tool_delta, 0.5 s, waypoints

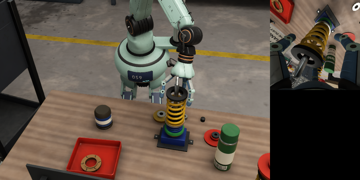R 140 839 927, -18 92 -36, 98 20 1, 116, tips 0 -66 147, 57 33 147, -57 33 147. Base. Camera 1097, -3 65 76, 100 4 0

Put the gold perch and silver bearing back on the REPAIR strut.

R492500479514508534501t500500500i500500500m500500500 B500500500
